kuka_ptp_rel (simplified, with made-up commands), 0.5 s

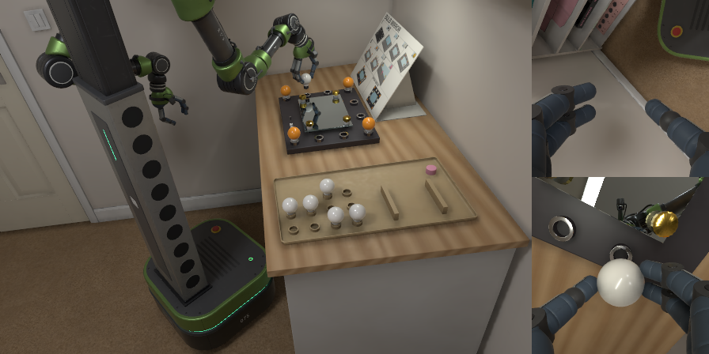R joints -19 18 87 -18 -68 -153, 615 -68 914, 0 0 -100, -99 12 0, 37, tips 0 -28 145, 12 26 147, -12 27 147. L joints -1 -51 132 0 -97 1, 164 220 842, 39 0 -92, -92 0 -39, 46, tips 0 32 145, 12 -31 147, -12 -30 147. Torso joints 692. Base. Camera -439 -1171 1594, 46 65 -61, 75 -65 -12

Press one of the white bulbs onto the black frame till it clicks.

R: PTP_REL {A1 0.09, A2 -0.48, A3 -3.66, A4 -0.53, A5 3.97, A6 1.32}
R: GRIP(21.9)
L: GRIP(45.7)
